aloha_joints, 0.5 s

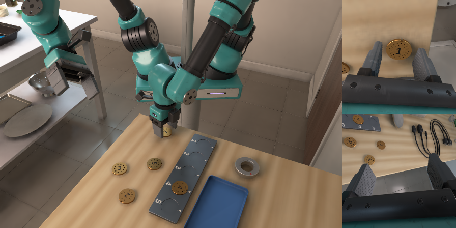R joints 16 9 112 69 27 28, 563 -346 249, 77 41 -49, 64 -49 60, 94. L joints -30 50 104 152 -39 -83, 469 -122 23, 0 0 -100, -69 73 -1, 56. Camera 1143 -145 637, -77 5 -63, 6 100 0
[-0.520, 0.879, 1.819, 2.650, -0.677, -1.444, 0.59, 0.274, 0.160, 1.950, 1.201, 0.465, 0.485, 1.00]

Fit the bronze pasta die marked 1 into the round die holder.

[-0.516, 0.889, 1.822, 2.641, -0.661, -1.439, 0.59, 0.274, 0.160, 1.950, 1.201, 0.465, 0.485, 1.00]
